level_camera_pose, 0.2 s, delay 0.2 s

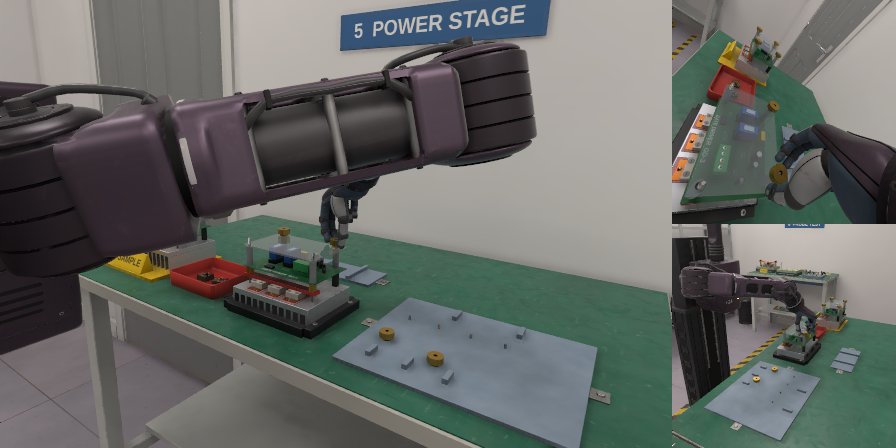R 5 199 703, 1 100 -1, -39 1 92, 26, tips 13 20 104, 20 59 105, 6 58 105, -8 34 54, -18 33 49. Base. Camera 324, 1 24 97, 100 -2 0
R501550426501600499461501592026t500500500i500500500m500500500r500500500l500500500 B500500500

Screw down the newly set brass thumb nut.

R501550426501600500407501536016t500505500i500496500m500496500r500500501l500500501
